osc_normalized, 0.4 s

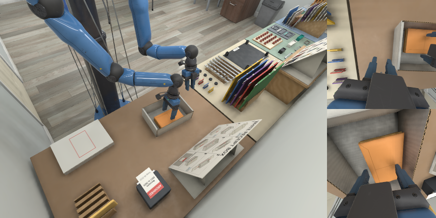R 495 64 61, 11 -24 -96, 96 -24 17, 76. L 485 262 132, 28 -11 -95, -36 -93 0, 28. Base. Camera 833 -425 914, -36 46 -81, 72 69 7

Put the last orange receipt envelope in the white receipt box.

[0.056, -0.188, 0.440, 0.018, -0.021, 0.014, 0.01, 0.000, 0.000, 0.000, 0.000, 0.000, 0.000, 0.41, 0.000, 0.000, 0.000]
